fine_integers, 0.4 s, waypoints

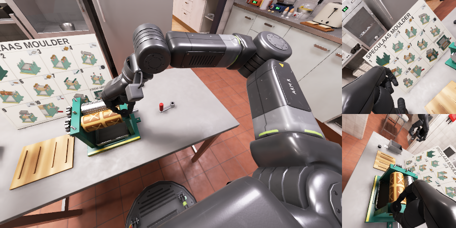R 411 -2 956, 0 -1 -100, 42 91 -1, 8, tips 11 31 124, 16 64 124, 7 45 63, -10 43 56, -22 42 51. L 512 378 1013, 0 0 -100, -98 19 0, 17, tips 17 -24 106, 17 -69 107, 6 -44 74, -10 -40 66, -21 -40 59. Base. Camera 142 -32 1265, 53 -29 -80, -40 -91 6
41052,-168,95645,6791,30666,-114,831,1140,3093,12358,1608,6365,12435,683,4483,6294,-1047,4308,5579,-2193,4155,5070,51188,37777,101258,19989,-24223,37,1747,1730,-2402,10621,1715,-6924,10736,624,-4375,7401,-969,-4042,6591,-2098,-3951,5917,0,0,0

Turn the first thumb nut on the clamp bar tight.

40839,4,95642,8291,30303,-130,0,3029,7786,9459,2621,2257,10035,684,4492,6296,-1020,4274,5585,-2142,4131,5102,51202,37806,101241,19990,-24221,45,1764,1725,-2411,10612,1715,-6914,10730,625,-4400,7406,-972,-4045,6607,-2152,-3949,5848,1,8,1
